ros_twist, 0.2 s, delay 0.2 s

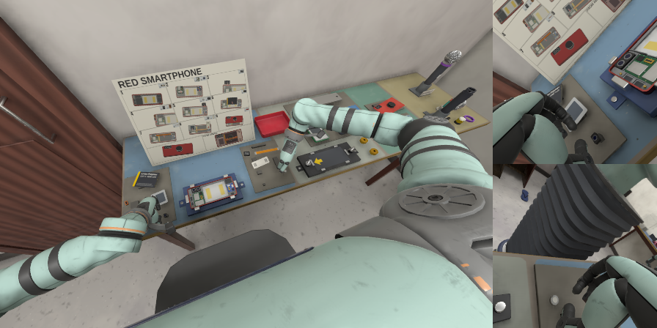R 358 -283 29, 0 0 -100, -63 77 0, 8, tips 15 25 91, 15 54 92, 5 37 62. L 328 161 37, -1 0 -100, -100 0 1, 8, tips 15 -25 90, 15 -54 91, 6 -37 62. Base. Head -20 54. Camera 92 -26 584, 49 -20 -85, -34 -94 2

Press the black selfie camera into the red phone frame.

right_twist: {linear: {x: 0.000, y: 0.000, z: 0.000}, angular: {x: 0.00, y: 0.00, z: 0.00}}
right_gripper: {position: 0.008}
right_thumb: {thumb_x: 0.000, thumb_y: 0.000, thumb_z: 0.000}
right_index: {index_x: 0.000, index_y: 0.000, index_z: 0.000}
right_middle: {middle_x: 0.000, middle_y: 0.000, middle_z: 0.000}
left_twist: {linear: {x: 0.000, y: 0.000, z: 0.000}, angular: {x: 0.00, y: 0.00, z: 0.00}}
left_gripper: {position: 0.007}
left_thumb: {thumb_x: 0.000, thumb_y: 0.000, thumb_z: 0.000}
left_index: {index_x: 0.000, index_y: 0.000, index_z: 0.000}
left_middle: {middle_x: 0.000, middle_y: 0.000, middle_z: 0.000}
cmd_vel: {linear: {x: 0.000, y: 0.000}, angular: {z: 0.00}}
head: {pan: 0.00, tilt: 0.00}
